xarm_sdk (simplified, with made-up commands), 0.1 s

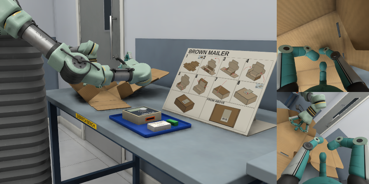R 563 -24 977, -4 100 5, 94 2 33, 16, tips 0 -6 149, 18 10 115, -18 10 114. L 454 204 814, 2 -7 -100, -22 97 -7, 13, tips 0 -5 144, 16 -9 108, -17 -9 109. Base. Camera 188 -1342 1125, 32 93 -20, 95 -32 0
right.set_servo_cartesian([563.0, -24.4, 977.2, 81.5, -70.3, -169.5])
right.set_gripper_position(95)
right.move_thumb(0.0, -6.2, 149.2)
right.move_index(18.0, 10.1, 114.7)
right.move_middle(-18.0, 10.4, 114.2)
left.set_servo_cartesian([454.5, 204.4, 813.7, -175.8, 0.4, -167.1])
left.set_gripper_position(76)
left.move_thumb(0.0, -4.9, 143.6)
left.move_index(16.4, -9.2, 108.2)
left.move_middle(-17.0, -9.2, 108.7)
base.move(0.0, 0.0, 0.0)

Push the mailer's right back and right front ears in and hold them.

right.set_servo_cartesian([564.1, -23.8, 976.4, 81.6, -70.4, -169.6])
right.set_gripper_position(641)
right.move_thumb(0.0, -72.2, 150.2)
right.move_index(61.0, 35.1, 148.7)
right.move_middle(-61.0, 35.4, 148.2)
left.set_servo_cartesian([450.9, 208.5, 798.1, -177.0, -0.2, -167.2])
left.set_gripper_position(173)
left.move_thumb(0.0, 29.6, 156.6)
left.move_index(16.6, -9.2, 108.1)
left.move_middle(-17.1, -9.2, 108.8)
